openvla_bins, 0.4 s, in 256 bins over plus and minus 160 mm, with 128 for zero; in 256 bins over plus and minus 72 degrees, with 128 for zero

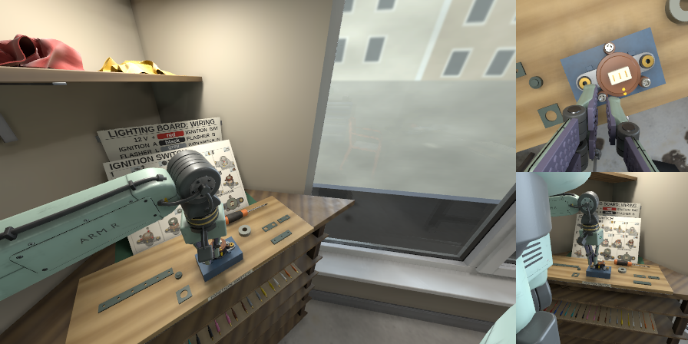R -117 202 434, -5 79 61, 96 -12 23, 9. Base. Camera 484, 0 -88 -47

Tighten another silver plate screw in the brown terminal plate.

123 128 128 128 188 160 12 128 128 128
